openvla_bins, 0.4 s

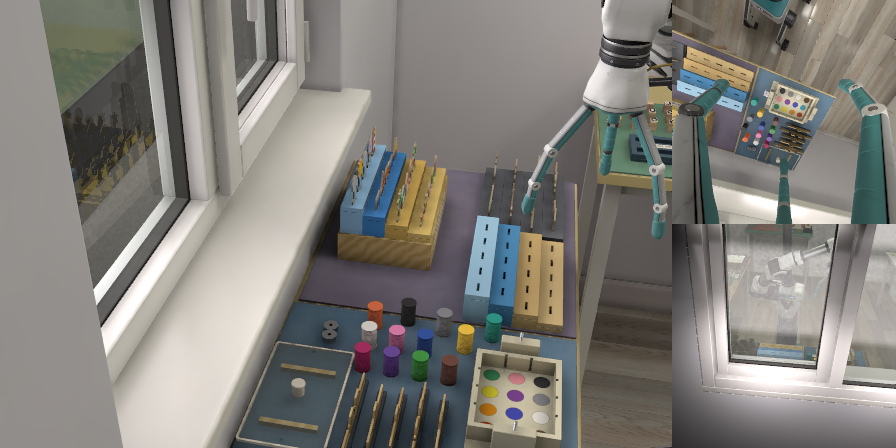R 354 -32 1185, 0 84 54, -36 50 -79, 175, tips 0 -96 200, 83 48 200, -83 48 200. Base. Camera 937, 0 -84 -54

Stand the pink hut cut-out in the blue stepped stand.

128 128 128 128 128 128 255 128 128 128 128 128 128 128 128 128 137 95 138
